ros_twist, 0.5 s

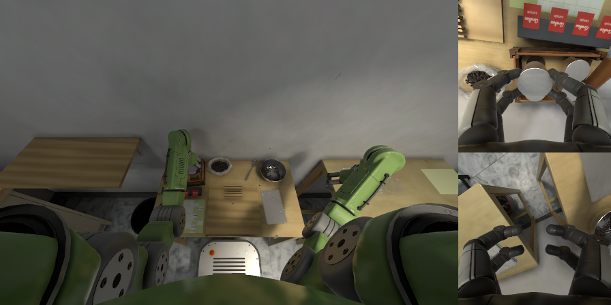R 367 -494 189, 0 0 -100, 43 90 0, 34, tips 18 -25 131, 18 25 131, -18 25 130, -18 -25 130. L 509 203 118, -1 0 -100, -9 100 0, 41, tips 20 28 146, 18 -28 146, -18 -28 146, -18 29 146. Base. Head 0 55. Camera 106 -1 855, 57 0 -82, 0 -100 0

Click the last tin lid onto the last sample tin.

right_twist: {linear: {x: 0.000, y: 0.000, z: 0.000}, angular: {x: 0.00, y: 0.00, z: 0.00}}
right_gripper: {position: 0.034}
right_thumb: {thumb_x: 0.000, thumb_y: 0.000, thumb_z: 0.000}
right_index: {index_x: 0.000, index_y: 0.000, index_z: 0.000}
right_middle: {middle_x: 0.000, middle_y: 0.000, middle_z: 0.000}
right_ring: {ring_x: 0.000, ring_y: 0.000, ring_z: 0.000}
left_twist: {linear: {x: 0.000, y: 0.000, z: 0.000}, angular: {x: 0.00, y: 0.00, z: 0.00}}
left_gripper: {position: 0.026}
left_thumb: {thumb_x: 0.000, thumb_y: 0.000, thumb_z: 0.000}
left_index: {index_x: -0.004, index_y: 0.001, index_z: 0.000}
left_middle: {middle_x: 0.000, middle_y: 0.000, middle_z: 0.000}
left_ring: {ring_x: 0.000, ring_y: 0.000, ring_z: 0.000}
cmd_vel: {linear: {x: 0.000, y: 0.000}, angular: {z: 0.000}}
head: {pan: 0.00, tilt: 0.00}
